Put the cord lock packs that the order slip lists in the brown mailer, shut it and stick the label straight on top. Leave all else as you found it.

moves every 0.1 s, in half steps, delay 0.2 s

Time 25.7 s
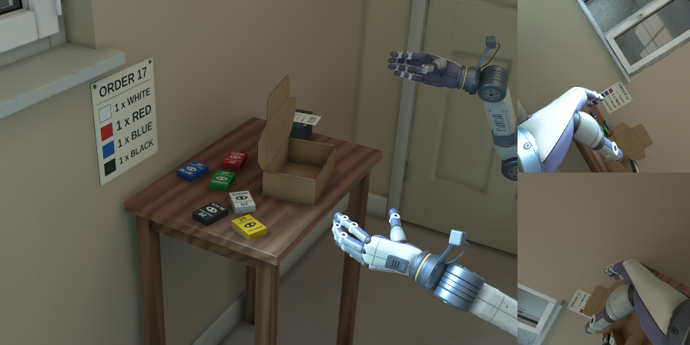C529 R592653677408485463462504592096t515488623i521606624m504606625r487607622l472604602e684730697 L555686548472483594595504530096t515512623i521394624m504394625r487393622l472396602e661741524

hold
Lm500502500
Li498500500m500519499r500511501l500502501
Li496500500m500544485r500542494l502524507
Li495500500m502556462r502564467l506554496
Lm502542456r503552448l507562468
Li498500500m502519468r502525456l504539454
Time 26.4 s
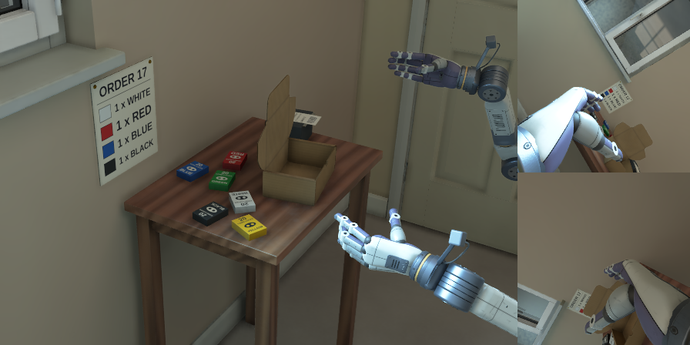C529 R592653677408485463462504592096t515488623i521606624m504606625r487607622l472604602e684729697 L555686548472483594595504530081t515512623i518394624m504438610r488436614l474422609e661741524

Ll502512462
Lm500501493
Lm500500495r500499495l501499494
Rm500498500 Lr500500498l500500498
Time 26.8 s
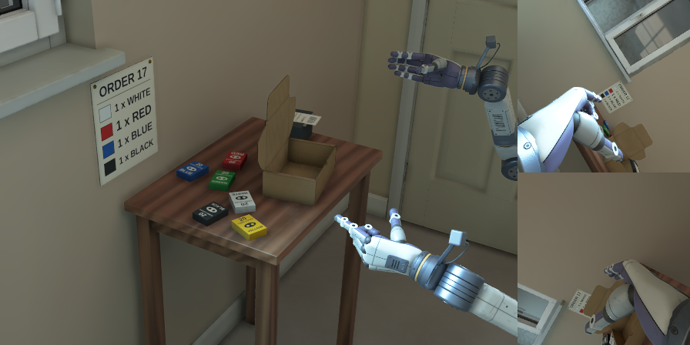C529 R592653677408485463462504592096t515488623i521606624m504606625r487607622l472604602e684730697 L555686548471483594595504530072t515512623i516395624m506457578r490461571l479461562e661741524

Ri498500500m500481499r500489501l500498501 Lr500500498
Ri496500500m500456485r500458494l502476507 Lr500500498
Ri495500500m502444462r502436467l506446496 Lr500500498
Rm502458456r503448447l507438468
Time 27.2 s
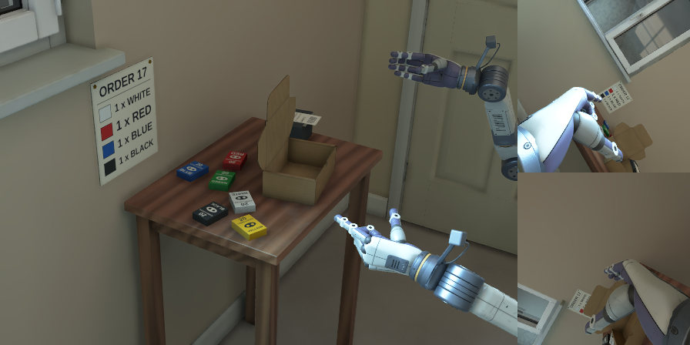C529 R592653677408485463462504592092t515488623i519606624m504585623r487591622l472598605e684730697 L555686548471483594595504530072t515512623i516395624m506456574r490460568l478461560e661741524

Ri498500500m502481468r502475456l504461454 Lr500500499
Rl502488462
Rm500499493
Rm500500495r500501495l501501494
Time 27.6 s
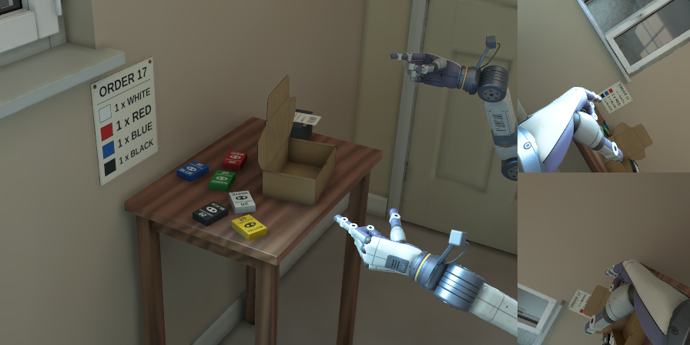C529 R592653677408485463462504592071t515488623i516605624m506544579r490539571l478539565e684730697 L555686548472483594595504530072t515512623i516395624m506456574r490460566l478461560e661741524

Rr500500498l500500498 B504500500
Rr500500498 B513500500
Rr500500498 B527500500
Rr500500498 B540500501
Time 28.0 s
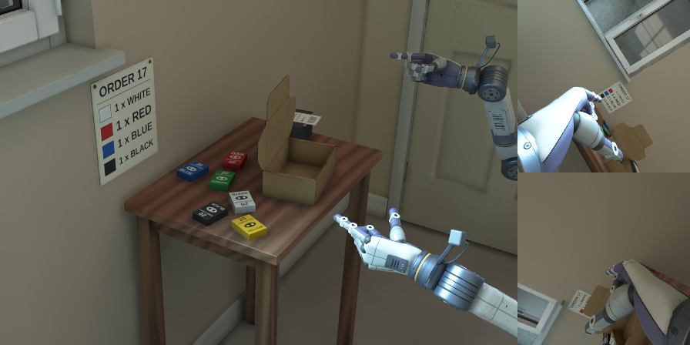C529 R591653678409485463462503592072t515488623i516605624m506544574r490539568l479539560e682730698 L554686549472483594595504530072t515512623i516395624m506456574r490460566l478461560e659741525

Rr500501499 B550500501
Rr500501499 B557501501
B562501500
B564500500
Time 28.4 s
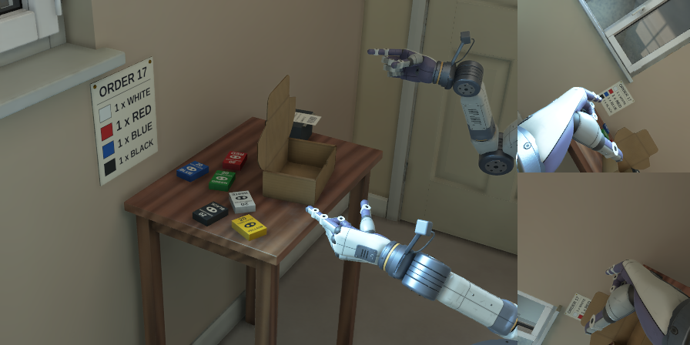C529 R573653688409485463462504592072t515488623i516605624m506544574r490540566l478539560e664730708 L536686559471483594595504530072t515512623i516395624m506456574r490460566l478461560e642741535

B561500501
B557500501
B548500501
B538500500
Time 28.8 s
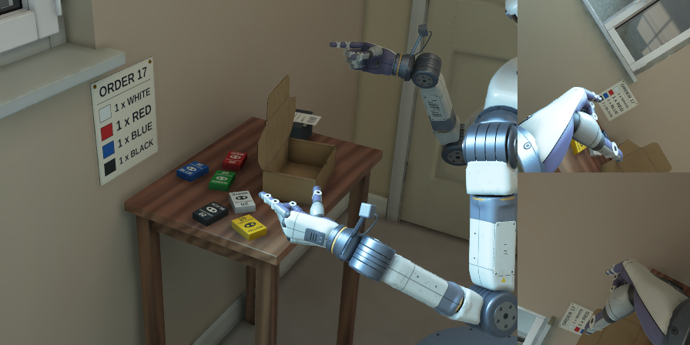C529 R550654701409485462461504592072t515488623i516605624m506544574r490540566l478539560e641729721 L513687572471483594595504530072t515512623i516395624m506456574r490460566l478461560e619741549

B525500500
B512500500
hold
hold
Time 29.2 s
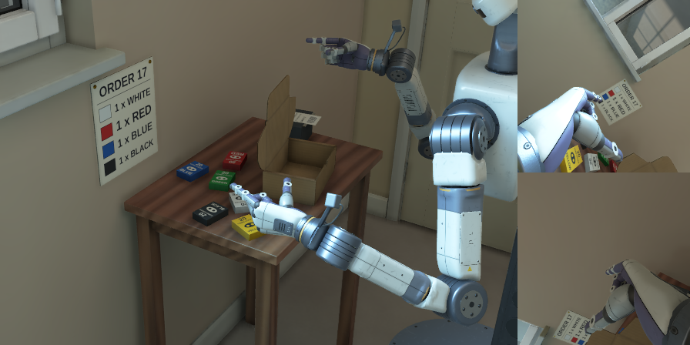C529 R539654707409485462461504592072t515488623i516605624m506544574r490540566l478539560e631729727 L502687578471483594595504530072t515512623i516395624m506456574r490460566l478461560e609741555

hold
hold
hold
hold
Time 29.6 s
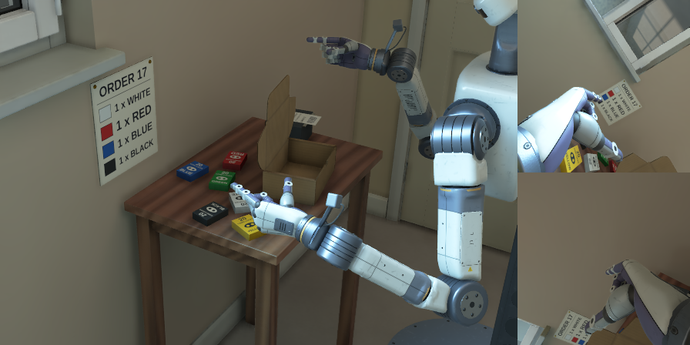C529 R540653707409485462461504592072t515488623i516605624m506544574r490540566l478539560e631730727 L503686578471483594595504530072t515512623i516395624m506456574r490460566l478461560e609741554

hold
R498502500503498495500t500508501i499493501 L489504508490502502500t500492501i499507501
R494506501508496489500t500512501i499489501 L474506518478506503500t500488501i499511501
R490508504514494484500t500514501i500487501 L466508526469508507500t500486501i500513501
R490508502515492481500t500503501i500497501 L460512529465508508500t500497501i500503501
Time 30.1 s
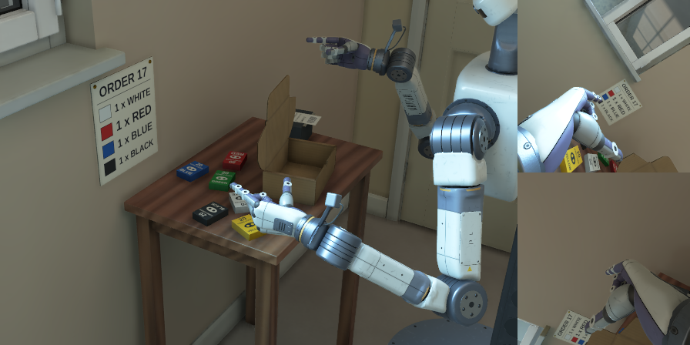C529 R540654707409487461461503592065t515492624i515601625m506544574r490540566l478539560e631728729 L501687579472487595596506529065t515508624i515399625m506456574r490460566l478461560e606740552

R492510503515490479500t500508501i500491501m500500499r500500499l501500499 L460512531463508508500t500493501i500508501m500500499r500499499l501500499
R492510503517490479500t500503500i500497500m501500500r501500500l501500500 L461512532461508508500t500498500i500502500m501500500r500499500l501500500
R492510503517490479500t500509500i500491500m500500499r500500499l500500499 L463512532461510508500t500492500i500508500m500500499r500499499l500500499
R492510501517490479500t500511500i501490500m500500497r500500497l500500497 L463512532461510508500t500489500i501510500m500500497r500500497l500500497
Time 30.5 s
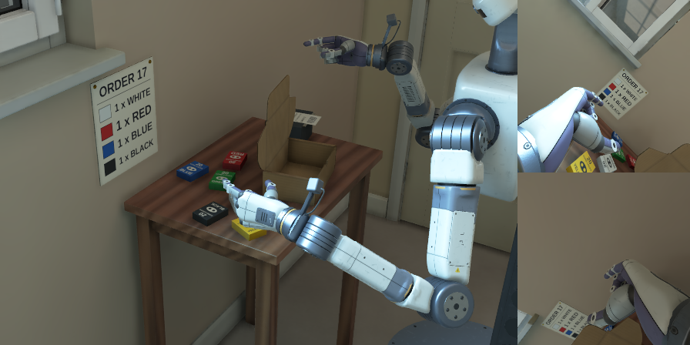C529 R538656707411504455455499589049t515502625i515590626m506544574r490540566l479539559e630722737 L494690585478510597596517520050t515498625i515409626m506456574r490460566l479461559e596735545

R494512503517488479500t500500499i500500499m500500501r500500501l500500501e500458540 L463512532463508508500t500499500i500501500m500500501r500500501l500500501
R494512503517488479500t500501500i500499500m500500501r500500501l500500501e502458540 L465512534463508508500t500499500i500501500m500500501r500500501l500500501
R495512505517488479500t500494499i500506499m500500502r500500502 L467512534461508508500t500505499i500495499m500500502r500500502
R495514505517486481500 L469512533461510510500
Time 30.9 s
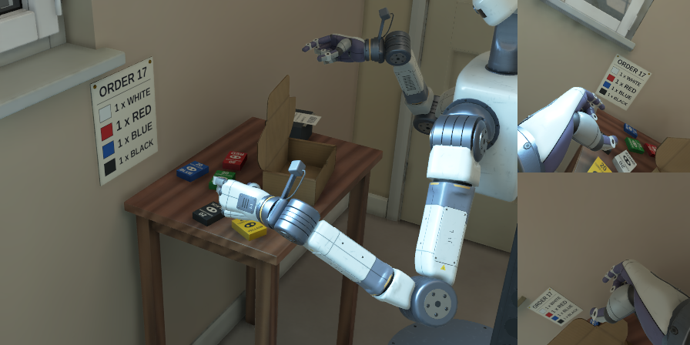C529 R537659707416523450448496585039t515509625i515584626m506544573r490540565l479539559e630714745 L486694592483535592596527507040t515491625i515416626m506457573r490460565l479461559e585729538

R495516505517484481500 L471514533461510510500
R495516507516484483500 L475516532463508510500
R497516507516484483500 L478516530463508510500
R497516507516484483500 L480516529463510510500
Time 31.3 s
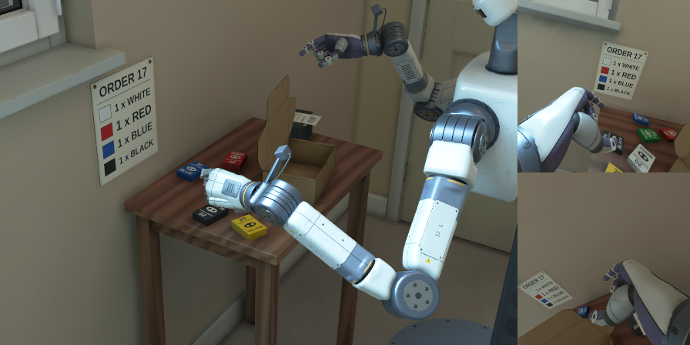C529 R536663708426540446439493579045t515505624i515588625m506544574r490540566l478539559e631707750 L480697598486558580594534492045t515495624i515412625m506456574r490460566l478461559e575721533

R495518509516482485500 L482514527463510512500
R495520509516480485500 L484518527463508512500
R496522511514480486500 L488518526463508512500
R496522511514478488500 L490518526464510514500
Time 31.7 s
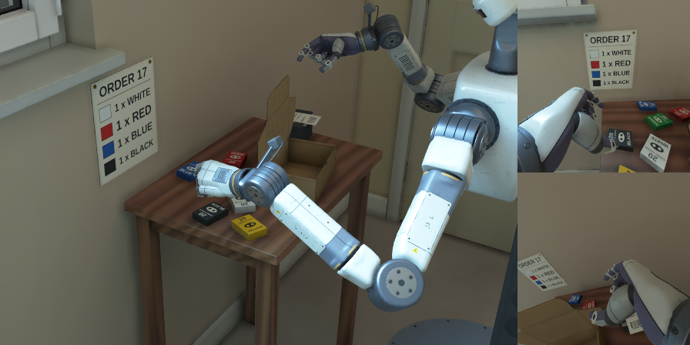C529 R535667710438554443429492570045t515505624i515588625m506544574r490540566l478539559e632702754 L476702604486576563590537476046t515495624i515412625m506456574r490460566l478461559e567713531

R496524511512478488500 L492518524466510513500
R496524511512478488500 L494518523463510512500
R496526513511476490500 L497518521463510512500
R496528513511476492500 L499518518463510512500
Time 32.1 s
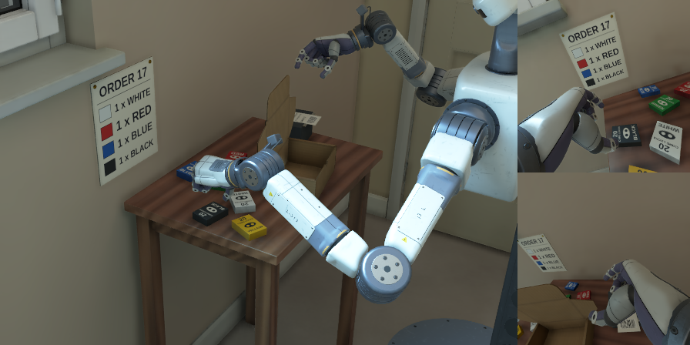C529 R535673712453565440418493557045t515505624i515588625m506544574r490540566l478539559e633699756 L474706608482589543585536461046t515495624i515412625m506456574r490460566l478461559e560706530

R496530513511476492500 L499518518463510512500
R496530513509474493500 L499518518463510512500
R496532515507474493500 L499518518463510510500
R496534515507474493500 L501518518463508508500
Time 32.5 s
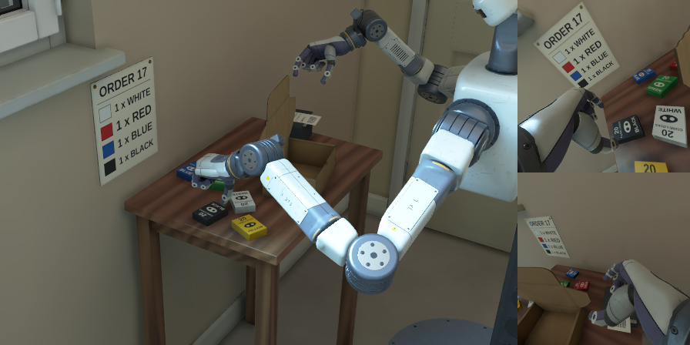C529 R535679714468572439409495542045t515505624i515588625m506544574r490540566l478539559e634698757 L473710611476595519578531446046t515495624i515412625m506456574r490460566l478461559e554701531

R496534515507474495500 L501516518463508508500
R498534512505472495500 L503518518462510506500
R498536512503472495500 L503518518462510504500
R498534512503474495500 L503516518462508504500
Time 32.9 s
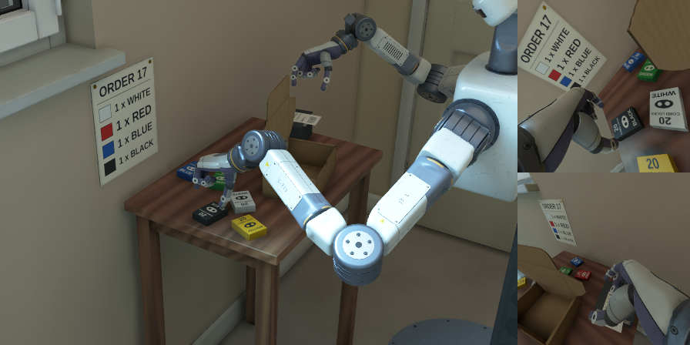C529 R535686717483576437403497523045t515505624i515588625m506544574r490540566l478539559e633698757 L473714614470595495573519434046t515495624i515412625m506456574r490460566l478461559e548700537

R498530512502478498500 L500514516466508503500
R500524510502484500500 L502512512474506502500
R499514504500490500500 L501508506484504500500
R500504500
